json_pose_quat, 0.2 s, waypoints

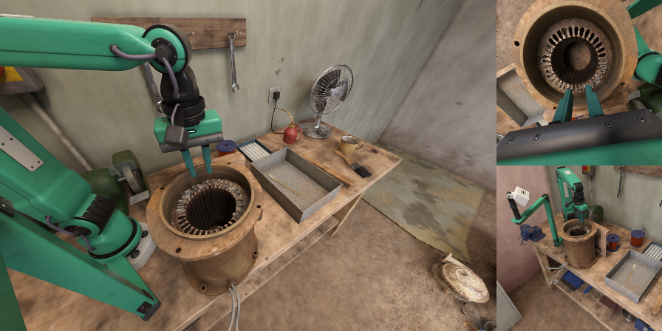R 207 -223 345, 0 0 -100, -84 54 0, 24. Camera 48 -471 594, 61 44 -66, 59 -81 0
{"arm": {"position": [0.207, -0.223, 0.345], "rotation": [0.000, -0.480, 0.877, -0.001], "gripper": 0.024}}

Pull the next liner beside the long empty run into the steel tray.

{"arm": {"position": [0.152, -0.222, 0.332], "rotation": [-0.001, -0.464, 0.886, 0.008]}}
